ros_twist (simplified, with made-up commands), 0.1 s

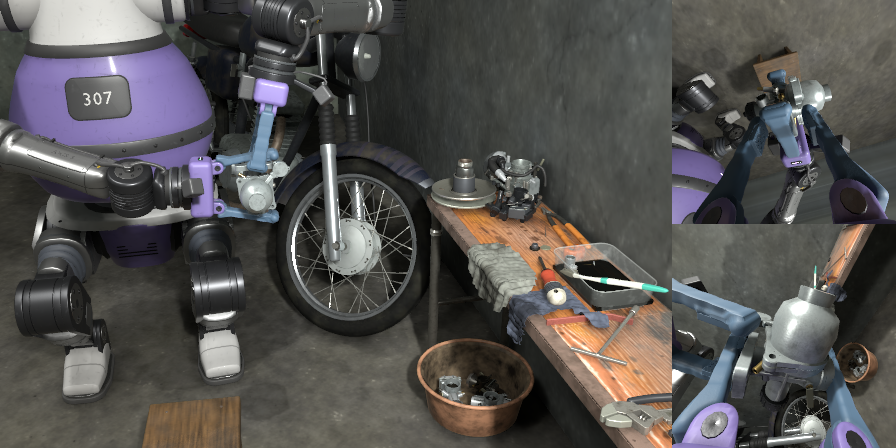R 505 283 211, 5 100 -6, 9 -7 -99, 84. L 502 268 259, 8 -25 -96, 100 -4 9, 44. Camera 1535 204 615, -89 16 -42, 19 98 -3

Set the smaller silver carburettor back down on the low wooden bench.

right_twist: {linear: {x: 0.000, y: 0.000, z: 0.000}, angular: {x: 0.00, y: 0.00, z: 0.00}}
right_gripper: {position: 0.074}
left_twist: {linear: {x: 0.000, y: -0.008, z: -0.017}, angular: {x: 0.00, y: 0.00, z: 0.00}}
left_gripper: {position: 0.044}
